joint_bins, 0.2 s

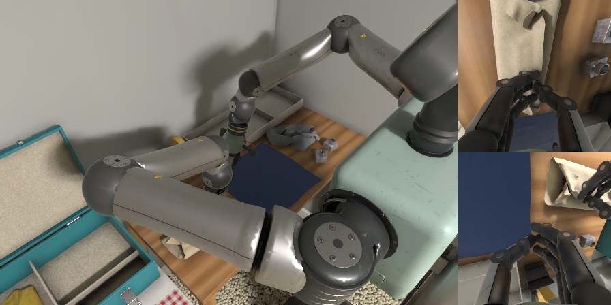R joints 101 21 -116 94 -50 14 71, 545 -13 88, -1 31 -95, -7 95 31, 0, tips 0 -6 144, 23 2 146, 0 8 147, -23 2 146. L joints 100 30 -119 119 -64 -18 -9, 481 133 50, 24 0 -97, 97 -8 24, 0, tips 0 6 146, 23 1 145, 0 -10 149, -23 0 145. Torso joints 703. Base. Camera -5 495 886, 53 -50 -69, -70 -71 -3

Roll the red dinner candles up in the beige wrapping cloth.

128 129 128 128 128 128 127 0 128 128 128 128 128 128 128 128 128 128 128 128 128 128 128 127 128 130 126 0 128 128 128 128 128 128 128 128 128 128 128 128 128 128 128 128
